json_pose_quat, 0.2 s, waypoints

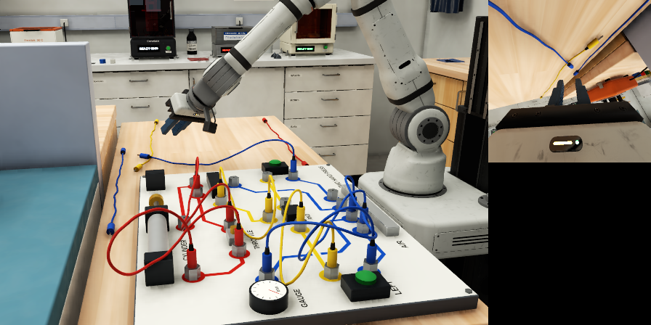R 657 -150 95, 52 -55 -66, 84 48 26, 22. Base. Camera 701 1074 402, -18 -93 -31, -98 19 0
{"arm": {"position": [0.657, -0.150, 0.095], "rotation": [0.404, 0.498, 0.761, -0.096], "gripper": 0.022}, "base": [0.000, 0.000, 0.000]}

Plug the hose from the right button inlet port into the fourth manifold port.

{"arm": {"position": [0.678, -0.171, 0.082], "rotation": [0.400, 0.406, 0.811, -0.136]}}
